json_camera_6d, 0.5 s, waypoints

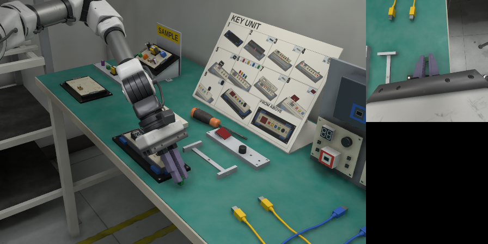R -7 124 938, 43 90 0, -70 33 -63, 10. Base. Camera 602, 2 -87 -49
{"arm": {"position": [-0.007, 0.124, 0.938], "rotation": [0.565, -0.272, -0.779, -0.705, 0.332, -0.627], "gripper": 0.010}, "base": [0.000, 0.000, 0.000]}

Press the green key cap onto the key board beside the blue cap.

{"arm": {"position": [-0.039, 0.051, 0.966], "rotation": [0.515, -0.257, -0.818, -0.761, 0.303, -0.574], "gripper": 0.000}, "base": [0.000, 0.000, 0.000]}
